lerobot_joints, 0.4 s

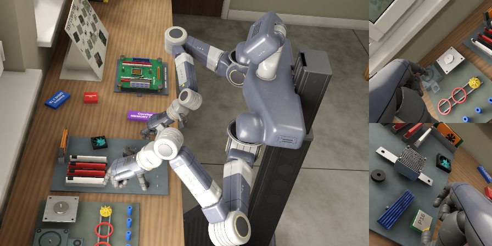R joints 21 92 -105 124 46 -83 103, 379 -25 42, 0 0 -100, 99 12 0, 28, tips 16 17 107, 16 77 107, 6 44 74, -10 40 66, -21 39 59. L joints 80 84 -47 102 80 -97 15, 431 396 251, 1 0 -100, -100 0 -1, 72, tips 15 13 123, 15 -106 123, 6 -43 74, -10 -40 66, -21 -39 59. Torso joints 461. Base. Camera 298 1274 1293, -1 -75 -66, -99 -8 11
{"right_j1.pos": 20.9, "right_j2.pos": 91.6, "right_j3.pos": -104.8, "right_j4.pos": 123.8, "right_j5.pos": 45.7, "right_j6.pos": -83.3, "right_j7.pos": 103.3, "right_grip.pos": 29, "right_thumb_x.pos": 16.0, "right_thumb_y.pos": 17.4, "right_thumb_z.pos": 106.9, "right_index_x.pos": 16.1, "right_index_y.pos": 76.9, "right_index_z.pos": 107.3, "right_middle_x.pos": 6.2, "right_middle_y.pos": 43.8, "right_middle_z.pos": 74.1, "right_ring_x.pos": -9.8, "right_ring_y.pos": 40.2, "right_ring_z.pos": 65.8, "right_little_x.pos": -21.2, "right_little_y.pos": 39.4, "right_little_z.pos": 59.3, "left_j1.pos": 80.3, "left_j2.pos": 83.5, "left_j3.pos": -47.2, "left_j4.pos": 102.4, "left_j5.pos": 79.9, "left_j6.pos": -97.4, "left_j7.pos": 14.9, "left_grip.pos": 75, "left_thumb_x.pos": 15.1, "left_thumb_y.pos": 12.6, "left_thumb_z.pos": 122.8, "left_index_x.pos": 15.5, "left_index_y.pos": -105.6, "left_index_z.pos": 123.4, "left_middle_x.pos": 6.2, "left_middle_y.pos": -43.4, "left_middle_z.pos": 74.0, "left_ring_x.pos": -9.7, "left_ring_y.pos": -40.3, "left_ring_z.pos": 65.6, "left_little_x.pos": -21.4, "left_little_y.pos": -38.8, "left_little_z.pos": 59.3, "t1.pos": 461.0, "forward.pos": 0.0, "left.pos": 0.0, "turn_left.pos": 0.0}

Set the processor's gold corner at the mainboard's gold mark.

{"right_j1.pos": 20.2, "right_j2.pos": 88.7, "right_j3.pos": -109.4, "right_j4.pos": 122.5, "right_j5.pos": 40.7, "right_j6.pos": -81.7, "right_j7.pos": 105.2, "right_grip.pos": 29, "right_thumb_x.pos": 15.9, "right_thumb_y.pos": 17.2, "right_thumb_z.pos": 107.0, "right_index_x.pos": 15.9, "right_index_y.pos": 76.8, "right_index_z.pos": 107.7, "right_middle_x.pos": 6.3, "right_middle_y.pos": 43.8, "right_middle_z.pos": 74.2, "right_ring_x.pos": -9.9, "right_ring_y.pos": 40.2, "right_ring_z.pos": 65.6, "right_little_x.pos": -20.8, "right_little_y.pos": 39.6, "right_little_z.pos": 59.1, "left_j1.pos": 80.3, "left_j2.pos": 83.4, "left_j3.pos": -47.2, "left_j4.pos": 102.5, "left_j5.pos": 79.9, "left_j6.pos": -97.4, "left_j7.pos": 14.9, "left_grip.pos": 75, "left_thumb_x.pos": 15.5, "left_thumb_y.pos": 12.4, "left_thumb_z.pos": 123.0, "left_index_x.pos": 15.4, "left_index_y.pos": -106.1, "left_index_z.pos": 123.5, "left_middle_x.pos": 6.3, "left_middle_y.pos": -43.4, "left_middle_z.pos": 74.1, "left_ring_x.pos": -9.7, "left_ring_y.pos": -40.3, "left_ring_z.pos": 65.7, "left_little_x.pos": -20.9, "left_little_y.pos": -38.9, "left_little_z.pos": 58.5, "t1.pos": 461.7, "forward.pos": 0.0, "left.pos": -0.2, "turn_left.pos": 0.0}
